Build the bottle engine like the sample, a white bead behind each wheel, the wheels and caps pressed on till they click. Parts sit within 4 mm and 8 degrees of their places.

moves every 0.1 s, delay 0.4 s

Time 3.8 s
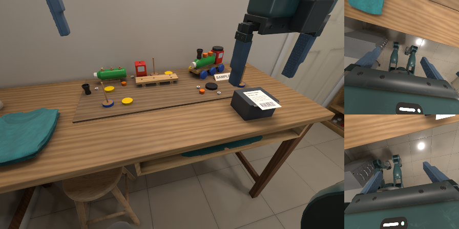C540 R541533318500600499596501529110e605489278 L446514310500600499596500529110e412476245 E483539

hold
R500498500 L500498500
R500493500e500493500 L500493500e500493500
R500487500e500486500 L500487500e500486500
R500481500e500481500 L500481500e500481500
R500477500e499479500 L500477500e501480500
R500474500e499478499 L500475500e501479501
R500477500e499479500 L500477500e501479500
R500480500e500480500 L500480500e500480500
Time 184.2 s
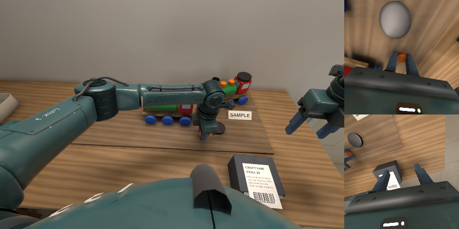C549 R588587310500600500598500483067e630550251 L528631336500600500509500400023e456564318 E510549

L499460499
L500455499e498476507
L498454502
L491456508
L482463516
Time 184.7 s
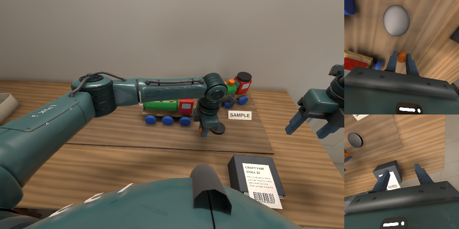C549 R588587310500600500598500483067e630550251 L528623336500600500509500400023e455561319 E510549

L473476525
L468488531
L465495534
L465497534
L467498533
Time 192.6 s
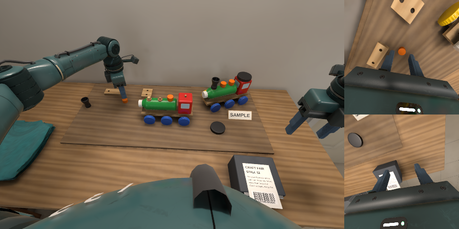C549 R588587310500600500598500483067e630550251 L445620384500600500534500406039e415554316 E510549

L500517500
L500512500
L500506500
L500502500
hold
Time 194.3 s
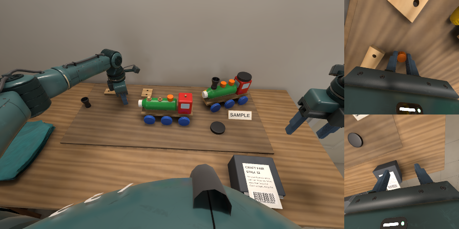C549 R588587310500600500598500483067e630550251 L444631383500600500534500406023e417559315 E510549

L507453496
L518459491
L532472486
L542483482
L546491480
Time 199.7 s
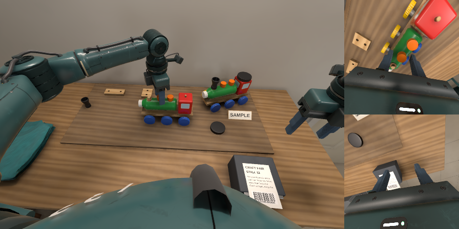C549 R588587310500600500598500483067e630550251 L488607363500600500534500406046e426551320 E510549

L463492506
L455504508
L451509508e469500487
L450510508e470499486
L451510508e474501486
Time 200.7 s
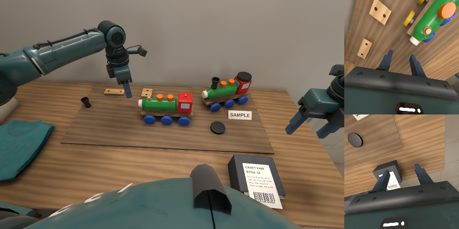C549 R588587310500600500598500483067e630550251 L454603368500600500534500406046e406548312 E510549

L450509509
L451510508
L452510508
L456509508
L467510505
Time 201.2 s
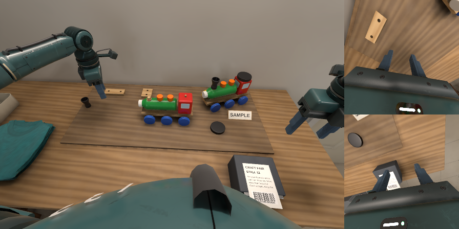C549 R588587310500600500598500483067e630550251 L426608373500600500534500406046e395548305 E510549

L480511503
L491507502
hold
hold
hold
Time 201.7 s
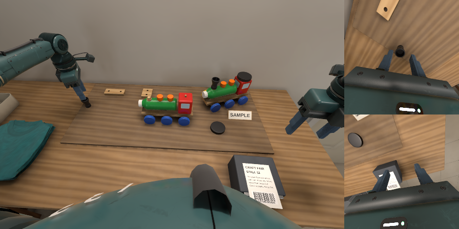C549 R588587310500600500598500483067e630550251 L404614376500600500534500406046e393550302 E510549

hold
L501510500
L501521500e503504502
L501527500
L501527500
L501525499
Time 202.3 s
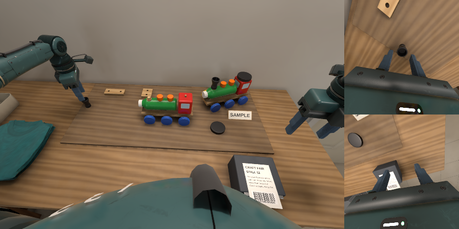C549 R588587310500600500598500483067e630550251 L403615376500600500534500406046e393550302 E510549

L500519499
L500509500
hold
hold
L500500500500500500460
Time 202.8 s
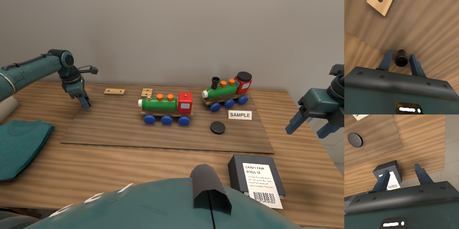C549 R588587310500600500598500483067e630550251 L403628376500600500534500406046e395554304 E510549

L500500500500500500460
L500500500500500500460
L500500500500500500465
hold
hold
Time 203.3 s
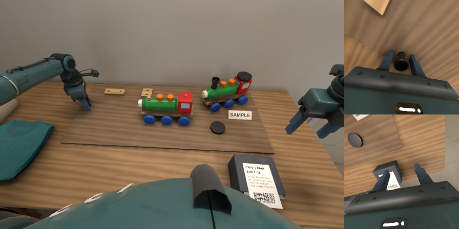C549 R588587310500600500598500483067e630550251 L403630376500600500534500406040e396555304 E510549

L500499500
L500491500
L502481500
L512472498
L524468495
L537473494
L546481493
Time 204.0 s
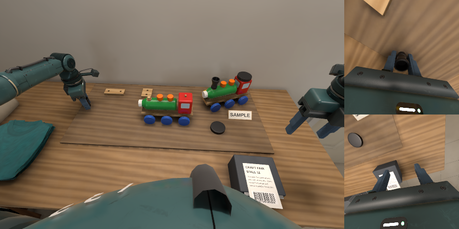C549 R588587310500600500598500483067e630550251 L403629376500600500534500406030e395555303 E510549

L550486492e507495507
L551486492e510496509
L550486492e513497511
L551487492e515497512
L551487492
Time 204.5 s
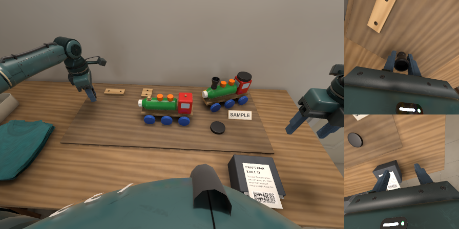C549 R588587310500600500598500483067e630550251 L418615374499600500534501406030e394551303 E510549

L551486491
L551485492
L550486492
L549487492
L545488493
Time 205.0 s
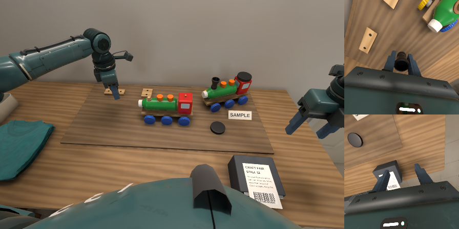C549 R588587310500600500598500483067e630550251 L446608369499600500534500406030e401549309 E510549

L537490495e523495510
L526493496e517496507
L513496498e508497503
hold
L500500500
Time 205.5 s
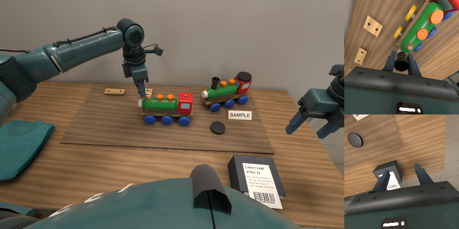C549 R588587310500600500598500483067e630550251 L473600365499600500534500406030e415548317 E510549

hold
hold
hold
hold
L496504498
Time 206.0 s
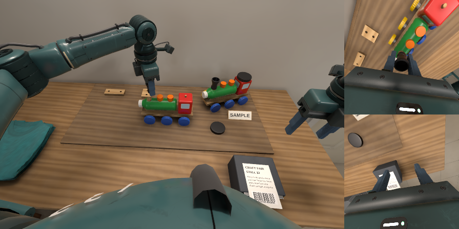C549 R588587310500600500598500483067e630550251 L480598364500600500534500406030e420547319 E510549

L493507497
L493508498
L496508499
L498508499
L499506499
L500506500
L501506500
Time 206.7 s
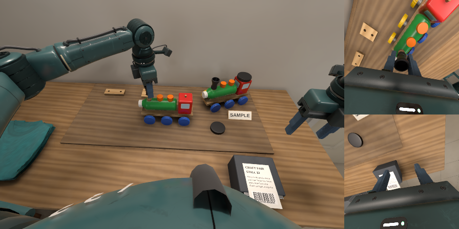C549 R588587310500600500598500483067e630550251 L478601363500600500534500406030e418548318 E510549

L501506500
L500505500
L500504500
hold
L500500500
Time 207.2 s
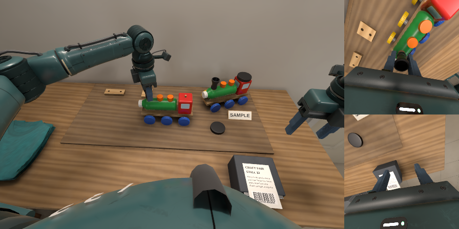C549 R588587310500600500598500483067e630550251 L477604363500600500534500406030e417550318 E510549

hold
L500500500
L500504500
L500508500
L499512500
L499515500
L498515500
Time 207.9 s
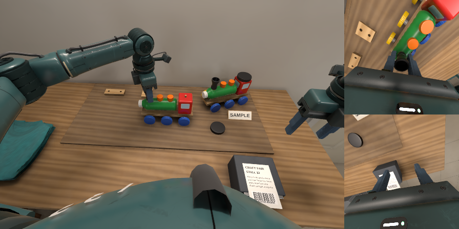C549 R588587310500600500598500483067e630550251 L477606363500600500534500406030e418551318 E510549

L498514500
L498504500
L499497499
L500496499
L500497500
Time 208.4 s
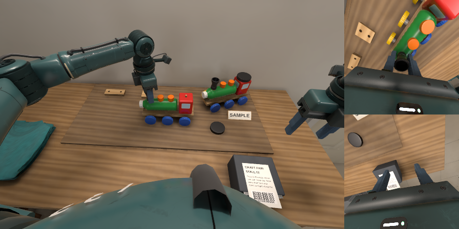C549 R588587310500600500598500483067e630550251 L478608364500600501534501406031e418552318 E510549

hold
hold
hold
L500501500
hold
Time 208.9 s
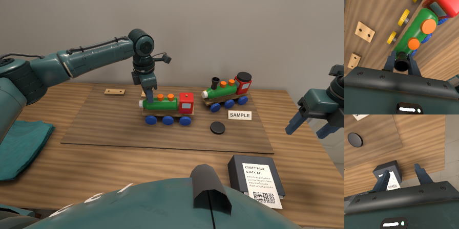C549 R588587310500600500598500483067e630550251 L477606363500600500534501406030e418551318 E510549

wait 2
R508500494 L499501500500500500510
R517500487 L499500500500500499508
R526500481 L500492500
R530500478 L501481500
R527500480 L503468499
R519500486 L508462497
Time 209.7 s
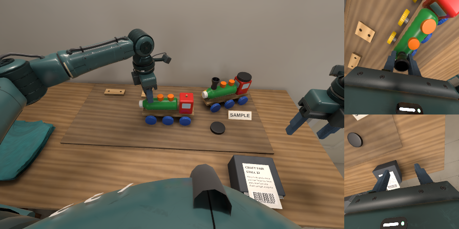C549 R589587309500600500598500483067e631550249 L477607363500600500534500406030e418551317 E510549

R510500492 L525472493e517485508
L542491488e528491510
L550502486499500501500e537500510
L551506486e540504508
L550508486e541503506
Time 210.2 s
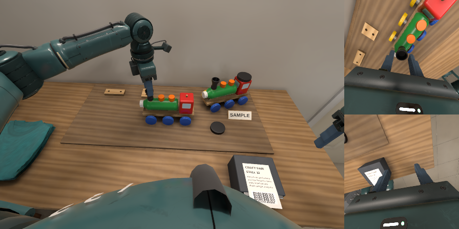C549 R602587299500600500598500483067e635544233 L479594363501600501534500406038e418546319 E510549

L551508485
L551508485
L551507486
L551507486
L550508486
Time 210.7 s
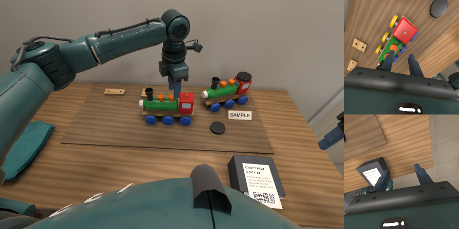C549 R603587298500600500598500483067e635544232 L504594356500600500534500406038e437545323 E510549

L548515486
L542523488
L528534492
L514542496e516515491
L505538500e508513494
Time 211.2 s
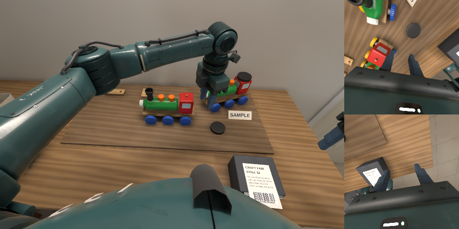C549 R603587298500600500598500483067e635544232 L532598348500600500534500406038e462547321 E510549

L501526501e503512496
L500514500
L500504500
hold
hold
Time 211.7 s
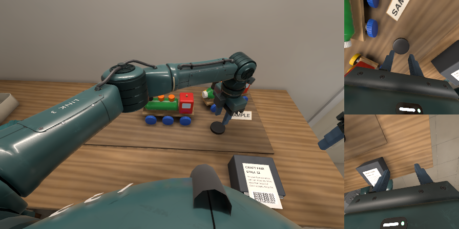C549 R603587298500600500598500483067e635544232 L545615344499600500534500406038e477553315 E510549

hold
L500500500500500500534
hold
hold
hold
hold
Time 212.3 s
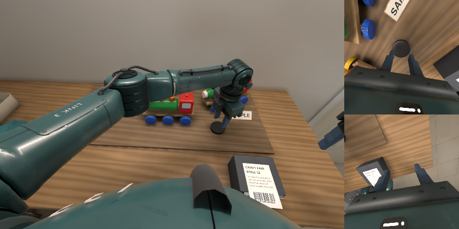C549 R603587298500600500598500483067e635544232 L545619344500600500534500406039e477555315 E510549

hold
L500504500
L500511500
L500518501
L501521502
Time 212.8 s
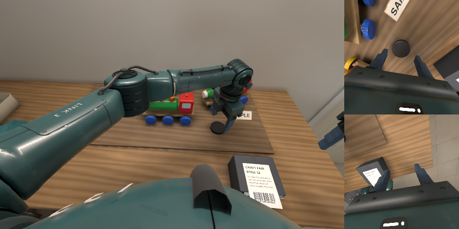C549 R603587298500600500598500483067e635544232 L545619344500600500534500406072e477555315 E510549

L501520501
L500516501
L500510500
L500504500
hold
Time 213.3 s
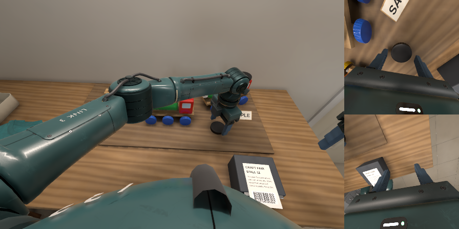C549 R603587298500600500598500483067e635544232 L545627344500600500534500406072e478559313 E510549

hold
L500501501500500500460
L500501501500500500460
L500500500500500500460
L500500500500500500460
L500500500500500500490
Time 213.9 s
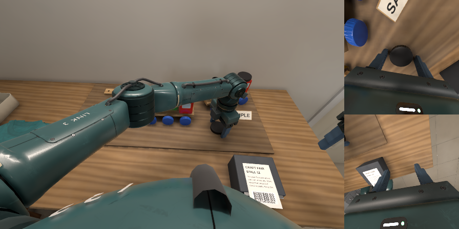C549 R603587298500600500598500483067e635544232 L546630344500600500534500406072e480561311 E510549

L500500500500500500490
L500496500500500500490
L500489500
L500477500
L500466500
L498459501
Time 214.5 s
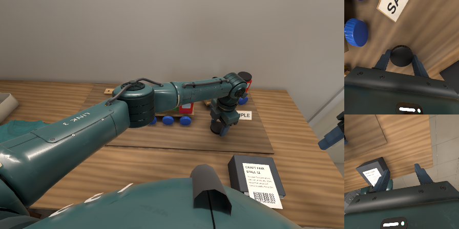C549 R603587298500600500598500483067e635544232 L545630344500600500534500406057e480561311 E510549

L496455503e490476509
L489457508e486476510
L478464516500501500500
L470474523
L465482527
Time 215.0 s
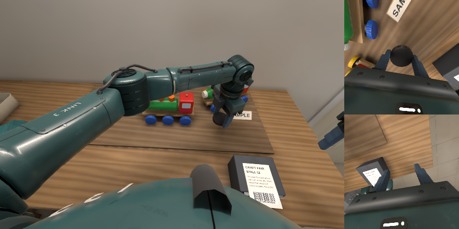C549 R603587298500600500598500483067e635544232 L545614345500600500534500406057e477555315 E510549

L464486528
L465488527
L470491523
L477493517
L486495511
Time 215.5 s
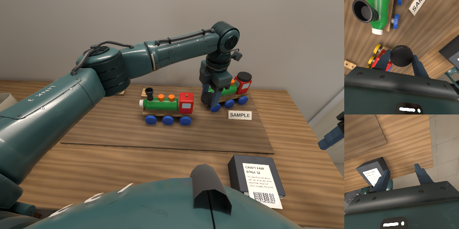C549 R603587298500600500598500483067e635544232 L531598356500600500534500406057e466546320 E510549

L495498504
L499500501
hold
hold
hold
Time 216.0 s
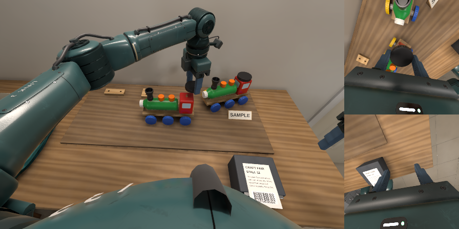C549 R603587298500600500598500483067e635544232 L519594365500600500534500406057e457544323 E510549

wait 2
L493503495e489499502
L487505491
R500500500 L487506492
L491507494
L496507497
L499507499
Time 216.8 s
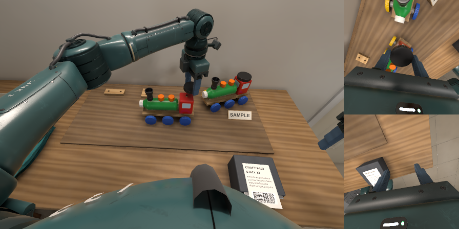C549 R603587298500600500598500483067e635544232 L516595364500600500534500406057e455544323 E510549

L500507500
L500507500
L500507500
L500506500
L500504500
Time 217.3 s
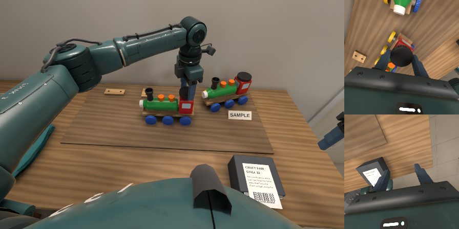C549 R603587298500600500598500483067e635544232 L513599362500600500534500406057e449546323 E510549

hold
hold
hold
L500504500
L500508500
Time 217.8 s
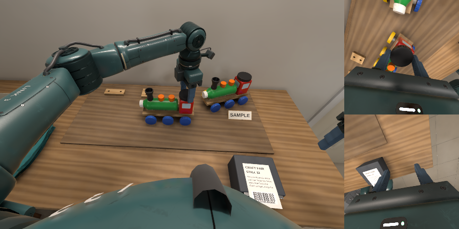C549 R603587298500600500598500483067e635544231 L513602362500600500534500406057e449548323 E510549

L500511500
L500515500
L500515500
L499514500
L499508500
L499502500
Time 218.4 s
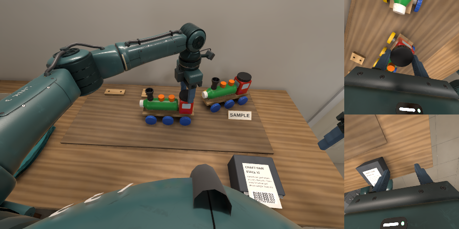C549 R603587298500600500598500483067e635544232 L514602362500600500534500406057e449548323 E510549

L499501500
hold
hold
L500501500
L500501500500500500523
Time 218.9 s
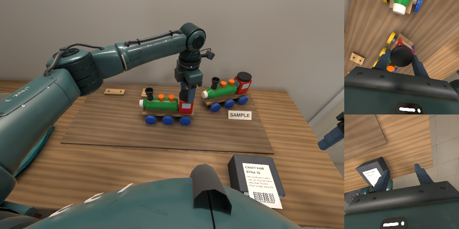C549 R603587298500600500598500483067e635544231 L513602362500600500534500406057e449548323 E510549

hold
hold
L500501500
L500499500
L500493500
L498486499500499500500
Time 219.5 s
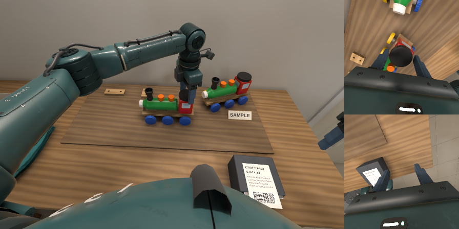C549 R603587298500600500598500483067e635544232 L513602362501600500533500406071e449548323 E510549

L490483496500495500500
L480483492500491500500
L470484489500487500500
L464485486499484500500e459494497
L462485485499483500500
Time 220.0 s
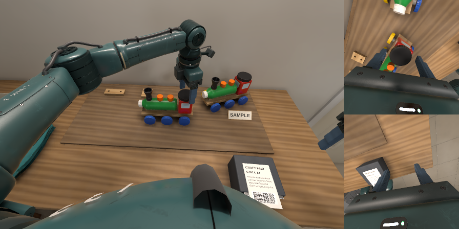C549 R603587298500600500598500483067e635544231 L513599361500600500534500406080e448547323 E510549

L462485485499484500500
L462485485499484500500
L462486485499483500500
L464486486500484500500
L467487487500486500500
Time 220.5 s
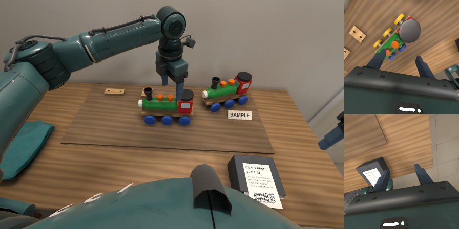C549 R603587298500600500598500483067e635544232 L497590355500600500556500417080e430544322 E510549

L474490490499488500500
L482493493499492501500
L490496497500496501500
L497499499500499500500
hold
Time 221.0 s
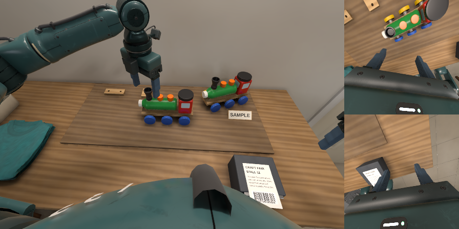C549 R603587298500600500598500483067e635544232 L477582347501600501578500438080e411543316 E510549

hold
hold
hold
hold
hold
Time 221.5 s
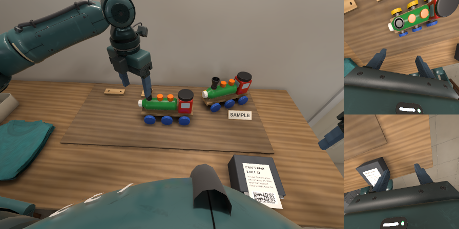C549 R603587298500600500598500483067e635544232 L472581345500600500583500444080e406542313 E510549

hold
hold
hold
hold
hold
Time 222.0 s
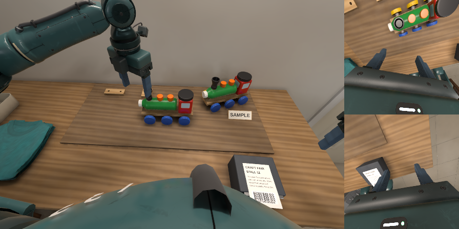C549 R603587298500600500598500483067e635544232 L472581346500600500583500444080e406542314 E510549

hold
hold
hold
hold
hold
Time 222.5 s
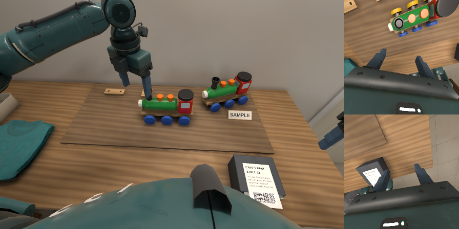C549 R603587298500600500598500483067e635544232 L472581346500600500583500444080e406542314 E510549

done
